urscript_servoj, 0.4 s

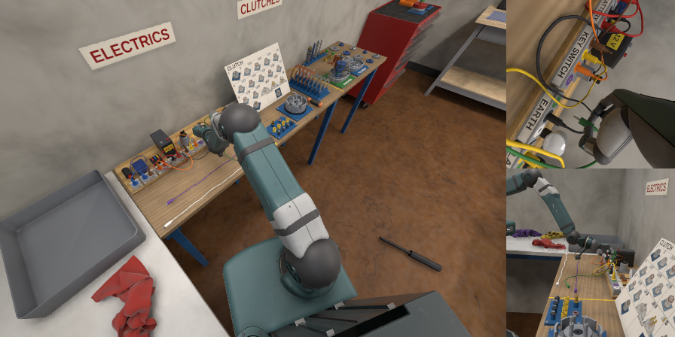R joints -14 59 88 -43 -79, 801 149 958, 87 -40 -30, 42 91 0, 0, tips 19 36 106, 19 56 108, 6 46 62. Torso joints 686. Base. Camera 10 151 1629, 56 -18 -81, -30 -95 0
servoj([-0.2388, 1.0260, 1.5431, -0.7590, -1.3798])
rq_move(254)
set_thumb([0.019, 0.036, 0.106])
set_index([0.019, 0.056, 0.108])
set_middle([0.006, 0.046, 0.062])
set_torso([0.686])
set_base([0.000, 0.000, 0.0000])

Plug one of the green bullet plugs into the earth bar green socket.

servoj([-0.2354, 1.1104, 1.4882, -0.7927, -1.3714])
set_thumb([0.019, 0.044, 0.101])
set_index([0.021, 0.047, 0.103])
set_middle([0.006, 0.046, 0.063])
set_base([0.000, 0.000, -0.0001])
